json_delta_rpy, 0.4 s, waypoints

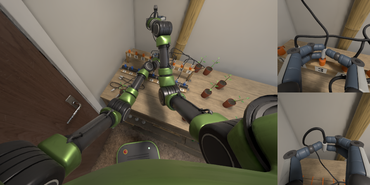R 850 -234 1256, 88 -43 -21, -42 -90 12, 5, tips 0 -11 128, 12 11 130, -12 12 130. L 767 -266 1028, 92 -32 -24, -33 -94 -1, 4, tips 0 12 129, 12 -7 131, -12 -12 130. Base. Camera 92 -6 1609, 51 -7 -86, -13 -99 0

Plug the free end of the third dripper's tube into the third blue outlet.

{"right": {"position": {"x": 3.9, "y": -1.7, "z": -2.9}, "rotation": {"roll": 0.2, "pitch": 0.3, "yaw": 0.0}, "grip": 0.00, "thumb": {"thumb_x": 0.0, "thumb_y": 9.8, "thumb_z": -5.9}, "index": {"index_x": 0.0, "index_y": -7.8, "index_z": -4.1}, "middle": {"middle_x": 0.0, "middle_y": -8.9, "middle_z": -4.3}}, "left": {"position": {"x": -3.8, "y": 0.0, "z": -34.5}, "rotation": {"roll": 0.7, "pitch": 2.1, "yaw": -0.5}, "grip": 0.00, "thumb": {"thumb_x": 0.0, "thumb_y": -6.1, "thumb_z": -3.1}, "index": {"index_x": 0.0, "index_y": 7.0, "index_z": -3.0}, "middle": {"middle_x": 0.0, "middle_y": 6.0, "middle_z": -2.0}}, "base": {"forward": -0.1, "left": -0.2, "turn_left": 0.0}}
